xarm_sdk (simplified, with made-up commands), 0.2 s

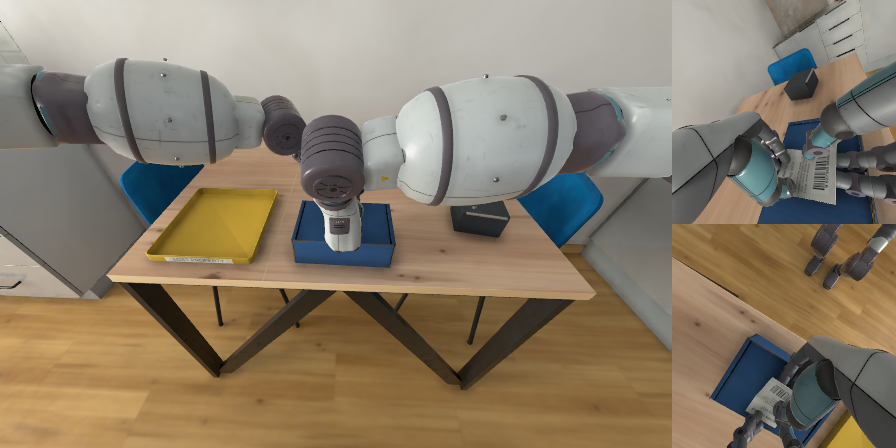R 680 9 888, 87 0 -49, -49 1 -87, 25, tips 21 37 153, 30 84 153, 6 81 155. L 762 24 865, 4 -3 -100, -57 82 -5, 24, tips 21 -36 153, 30 -80 155, 6 -80 155. Base. Head 4 42. Camera 256 6 1247, 74 5 -67, 7 -100 0
right.set_servo_cartesian([679.7, 8.8, 887.6, -119.6, 0.2, -90.3])
right.set_gripper_position(182)
right.move_thumb(21.1, 36.8, 153.2)
right.move_index(29.9, 84.3, 153.5)
right.move_middle(5.7, 80.9, 154.7)
left.set_servo_cartesian([761.5, 23.5, 864.6, -177.4, 1.0, -144.9])
left.set_gripper_position(170)
left.move_thumb(20.9, -36.0, 153.4)
left.move_index(29.8, -80.2, 154.6)
left.move_middle(5.6, -80.0, 154.7)
base.move(0.0, 0.0, 0.0)
head.move(3.9, 41.9)

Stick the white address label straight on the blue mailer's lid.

right.set_servo_cartesian([676.4, 8.8, 886.0, -121.3, 0.3, -89.8])
right.set_gripper_position(167)
right.move_thumb(21.1, 35.8, 153.3)
right.move_index(29.9, 80.2, 154.7)
right.move_middle(6.3, 80.9, 153.9)
left.set_servo_cartesian([762.5, 24.2, 850.8, -176.7, 0.8, -144.9])
left.set_gripper_position(178)
left.move_thumb(22.9, -34.9, 154.4)
left.move_index(29.8, -79.9, 154.8)
left.move_middle(5.6, -80.3, 154.5)
base.move(0.0, 0.1, 0.0)
